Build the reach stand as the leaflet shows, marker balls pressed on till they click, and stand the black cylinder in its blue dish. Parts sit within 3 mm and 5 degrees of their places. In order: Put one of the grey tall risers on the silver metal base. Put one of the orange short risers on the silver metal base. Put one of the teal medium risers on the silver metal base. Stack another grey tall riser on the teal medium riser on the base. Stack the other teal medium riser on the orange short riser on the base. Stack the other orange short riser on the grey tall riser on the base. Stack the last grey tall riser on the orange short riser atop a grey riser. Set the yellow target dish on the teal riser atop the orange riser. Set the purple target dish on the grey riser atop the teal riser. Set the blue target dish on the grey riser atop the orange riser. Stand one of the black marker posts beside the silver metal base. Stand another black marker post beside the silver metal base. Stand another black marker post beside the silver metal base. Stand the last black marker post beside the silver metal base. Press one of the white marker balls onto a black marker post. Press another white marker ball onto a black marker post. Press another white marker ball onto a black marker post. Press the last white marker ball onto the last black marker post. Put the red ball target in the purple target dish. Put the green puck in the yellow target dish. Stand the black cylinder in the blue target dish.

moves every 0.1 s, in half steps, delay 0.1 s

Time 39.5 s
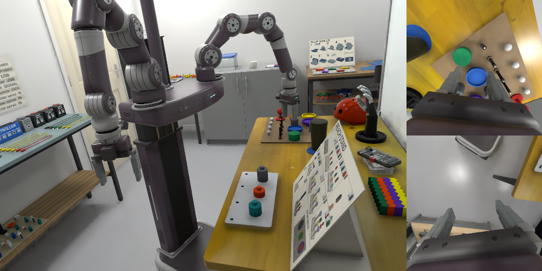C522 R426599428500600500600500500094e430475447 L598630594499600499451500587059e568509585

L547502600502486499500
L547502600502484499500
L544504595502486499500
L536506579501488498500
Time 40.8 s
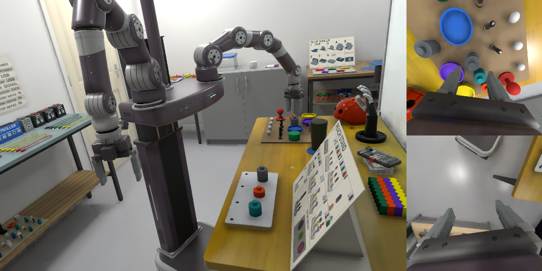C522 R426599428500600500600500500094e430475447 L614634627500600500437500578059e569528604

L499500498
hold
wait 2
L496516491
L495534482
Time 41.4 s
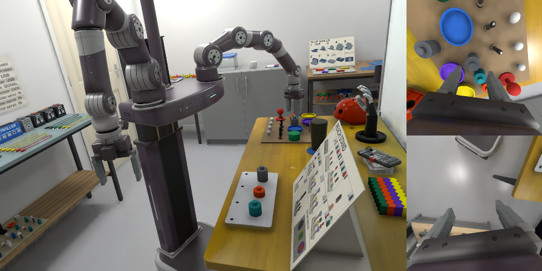C522 R426599428500600500600500500094e430475447 L614635627500600500437500578059e569529604

L495546486
L499550496
L499542498500500500500
L498526499
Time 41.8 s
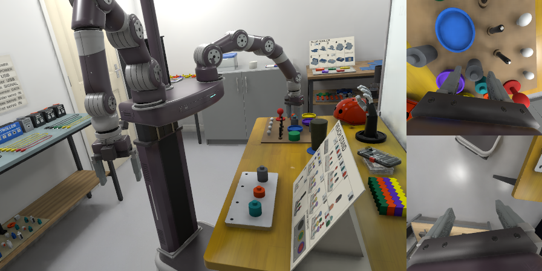C522 R426599428500600500600500500094e430475447 L613644624500600500437500578059e570537603

L500512500
hold
L498498499
hold
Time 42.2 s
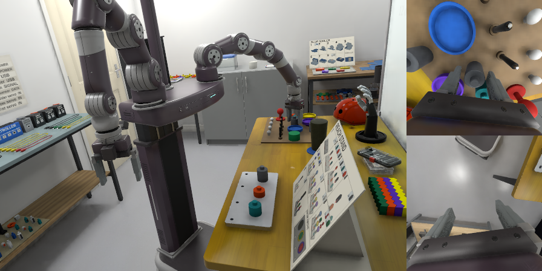C522 R426599428500600500600500500094e430475447 L614648624500600500437500578059e570541603

L498498499500500500460
L498498499500500500460
L500498500500500500460
L500498500500500500490
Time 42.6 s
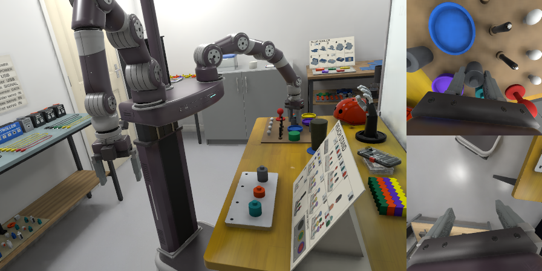C522 R426599428500600500600500500094e430475447 L613648624500600500437500578041e570540603

L498494499500500500490
L496476499500500500490
L495454495
L487434478
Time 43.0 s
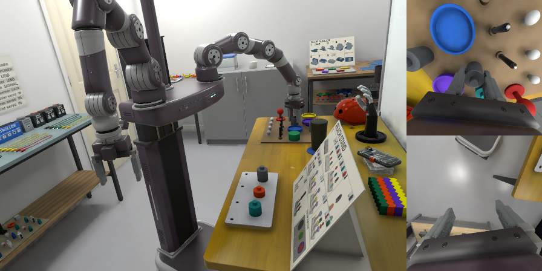C522 R426599428500600500600500500094e430475447 L613646624500600500437500578041e570538603

L478426459
L472442444499506502500
L466468435499514502500
L461484425499516502500
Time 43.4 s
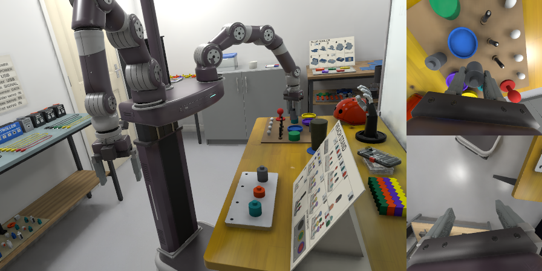C522 R426599428500600500600500500094e430475447 L610633616500600500439500579041e569521598

L457492416498516501500
L455494409498516499500
L451494406500516500500
L451494406499516502500
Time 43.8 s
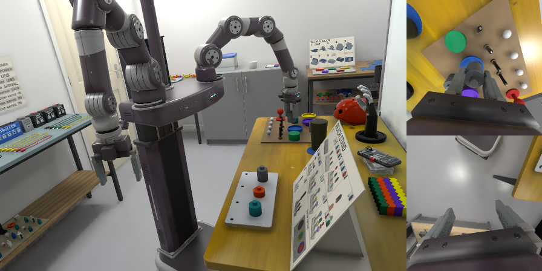C522 R426599428500600500600500500094e430475447 L601631598501600500449500586041e568512588

L452494404498516501500
L452494404498514501500
L451496406498514501500
L451496406498516501500
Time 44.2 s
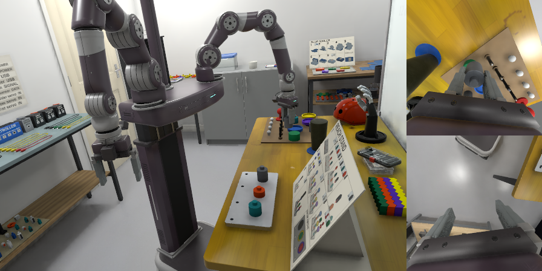C522 R426599428500600500600500500094e430475447 L590629577500600501459500591041e567506574

L451494406498516499500
L451494406498514499500
L452494404499514502500
L452494404499516502500
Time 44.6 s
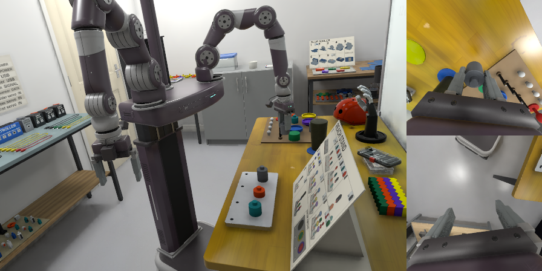C522 R426599428500600500600500500094e430475447 L580628556501600500470500595041e563503559

L451494406498516501500
L451496406498516501500
L451496406498516501500
L452494404498514499500
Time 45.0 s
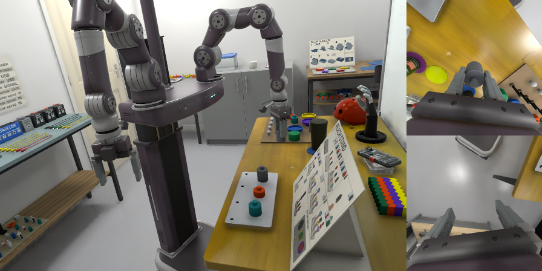C522 R426599427500600500600500500094e430475447 L569627535500600501482499598041e557501541

L452494404498514499500
L452494404498516501500
L449494405499516502500
L451492406498514501500
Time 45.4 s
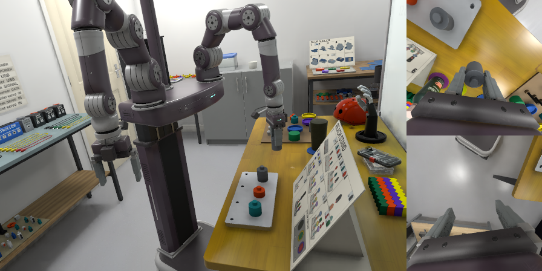C522 R426600427500600500600500500094e430475447 L559626514500600500493500600041e547501526

L451494406498514501500
L451494406498516501500
L451494406498516501500
L451492406498514501500
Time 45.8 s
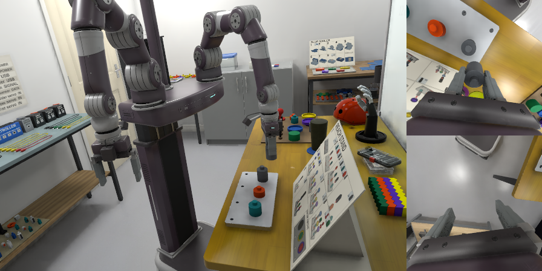C522 R425600427500600500600500500094e430475447 L549625493501600501504499600041e536502514

L451492406498516501500
L451494406498516501500
L453494406499514502500
L453494406498514501500
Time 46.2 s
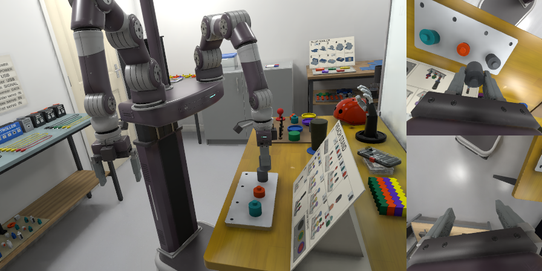C522 R425600427500600500600500500094e430475447 L538624472500600501516499599041e526506505

L453494408498516499500
L455494415498518499500
L461498423498516501500
L468514437498510501500
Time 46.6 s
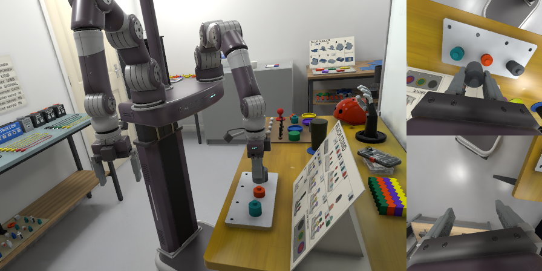C522 R425600427500600500600500500094e430475447 L528623452501600501528499596041e518513497

L474528451
L484528469
L494520486
L497510497
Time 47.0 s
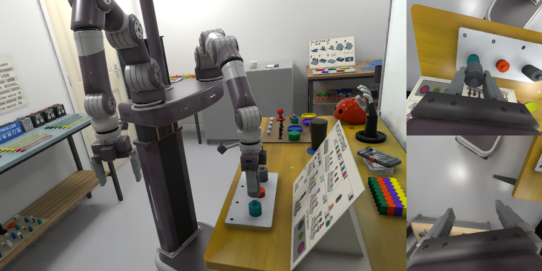C522 R426600427500600500600500500094e430475447 L523628441500600501532499595041e514524492

hold
hold
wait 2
L501498502
L501498504
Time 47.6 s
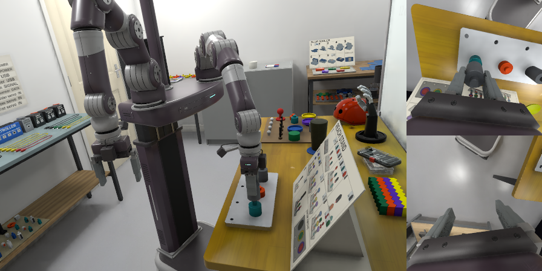C522 R425600427500600500600500500094e430475447 L522630440500600500532500595041e514526492

hold
hold
hold
L503510505
L504522507
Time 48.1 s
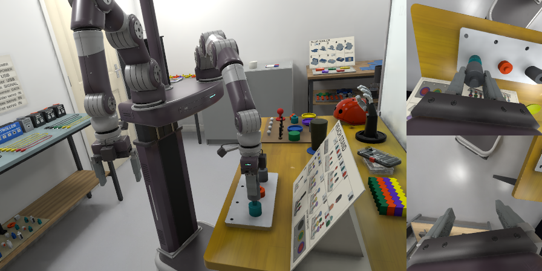C522 R425600427500600500600500500094e430475447 L522630440500600500532500595041e514526492

L503522505
L501518504
L499516502
L499516504
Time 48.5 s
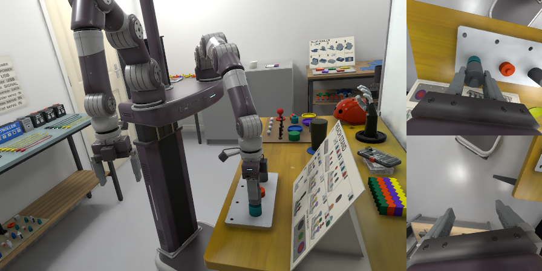C522 R426600427500600500600500500094e430475447 L523635441500600500532500595041e514530492

L499506502
hold
L501500504
hold
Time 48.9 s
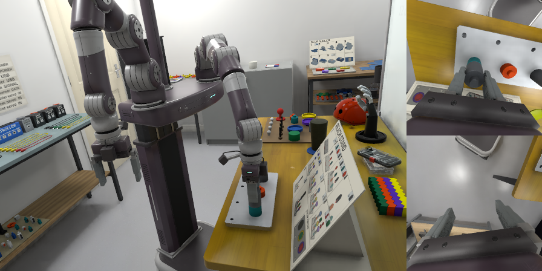C522 R425600427500600500600500500094e430475447 L523637441500600500532500595041e514532492

L501500504500500500517
hold
hold
hold
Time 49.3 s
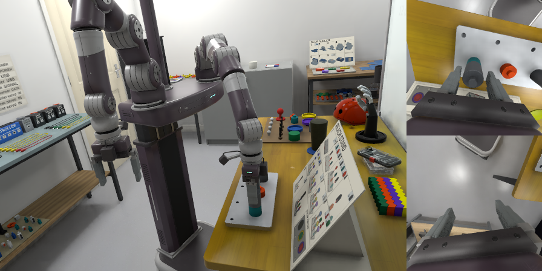C522 R426600427500600500600500500094e430475447 L523637441500600500532500595058e515532492

hold
hold
L499476502
L501450504
L505426514
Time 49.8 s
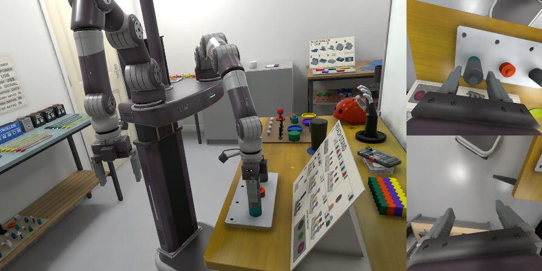C522 R426600427500600500600500500094e430475447 L523634441500600500532500595058e515530492

L510412530
L521418551
L530436571502502501500
L535460578502508501500
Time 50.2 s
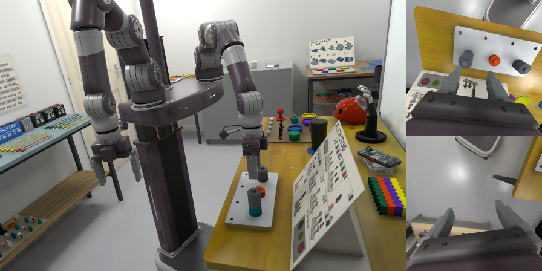C522 R425600427500600500600500500094e430475447 L526617449500600499532501595058e516512497

L535482578502516499500
L536498580502520499500
L536506587502520499500
L540508594502518499500
